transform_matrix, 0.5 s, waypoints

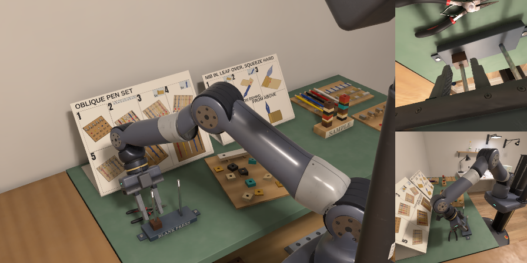R 533 214 55, -53 7 -85, -13 -99 1, 34. Base. Camera -283 668 876, 68 -52 -52, -63 -78 -4
matrix: 0.839 -0.135 -0.527 0.533 -0.118 -0.991 0.066 0.214 -0.531 0.007 -0.847 0.055; gripper: 0.034
base: 0.000 0.000 0.000

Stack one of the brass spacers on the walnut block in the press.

matrix: 0.843 0.111 -0.526 0.550 0.091 -0.994 -0.065 0.129 -0.530 0.007 -0.848 0.093
